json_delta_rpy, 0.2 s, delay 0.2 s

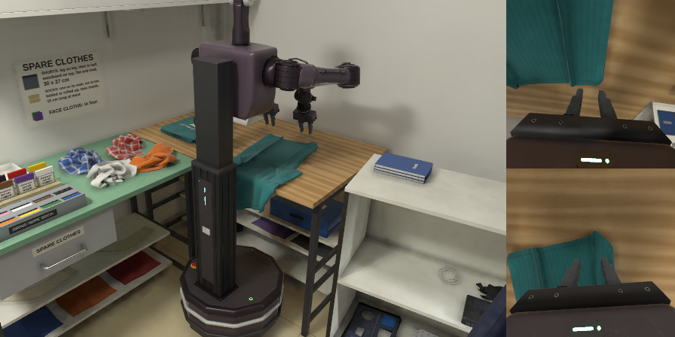R 507 -56 903, 32 3 -95, 10 -100 0, 39. L 478 156 902, 31 4 -95, -10 99 1, 29. Base. Camera -1246 -1131 1661, 70 57 -43, 64 -77 2

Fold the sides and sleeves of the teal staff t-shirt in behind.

{"right": {"position": {"x": 7.0, "y": 7.7, "z": -16.4}, "rotation": {"roll": -0.5, "pitch": 1.5, "yaw": 0.0}, "grip": 0.17}, "left": {"position": {"x": 6.8, "y": -1.4, "z": -15.6}, "rotation": {"roll": -0.3, "pitch": 1.8, "yaw": 0.0}, "grip": 0.17}}
